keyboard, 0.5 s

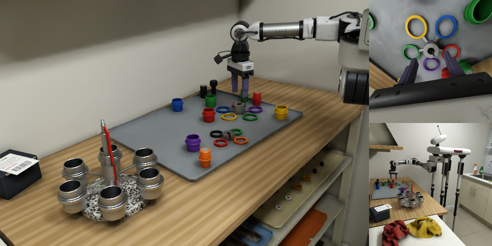R 187 449 1256, 0 100 0, -41 0 91, 58. Base. Camera 541, -2 41 91, 100 5 0

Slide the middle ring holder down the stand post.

> f28 w1
